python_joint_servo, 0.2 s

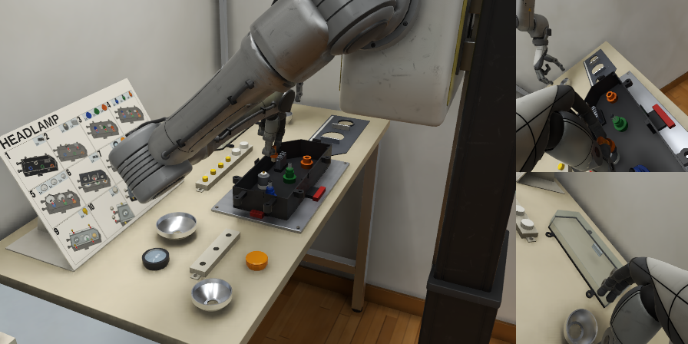R joints 25 82 -57 77 128 -27 -55, 524 -636 84, 0 0 -100, 90 43 0, 71, tips 12 8 134, 26 94 136, 7 94 136, -11 44 71. L joints 46 17 -83 118 34 -63 20, 356 -163 134, 0 1 -100, -5 100 1, 0, tips 18 -39 122, 19 -61 124, 7 -48 69, -11 -45 62. Torso joints 890. Base. Camera -113 905 694, 38 -80 -47, -90 -43 -1
right.servo_j([0.443, 1.424, -0.995, 1.340, 2.226, -0.479, -0.961])
right.gripper.move(0.071)
right.move_thumb(0.012, 0.008, 0.134)
right.move_index(0.026, 0.094, 0.136)
right.move_middle(0.007, 0.094, 0.136)
right.move_ring(-0.011, 0.044, 0.071)
left.servo_j([0.810, 0.304, -1.447, 2.063, 0.599, -1.093, 0.355])
left.gripper.move(0.000)
left.move_thumb(0.018, -0.039, 0.122)
left.move_index(0.019, -0.061, 0.124)
left.move_middle(0.007, -0.048, 0.069)
left.move_ring(-0.011, -0.045, 0.062)
torso.move(0.890)
base.move(0.000, 0.000, 0.000)

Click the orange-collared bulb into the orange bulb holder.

right.move_middle(0.007, 0.094, 0.135)
left.servo_j([0.893, 0.176, -1.468, 1.909, 0.731, -1.012, 0.230])
left.move_thumb(0.018, -0.043, 0.120)
left.move_index(0.020, -0.057, 0.122)
left.move_ring(-0.011, -0.045, 0.063)
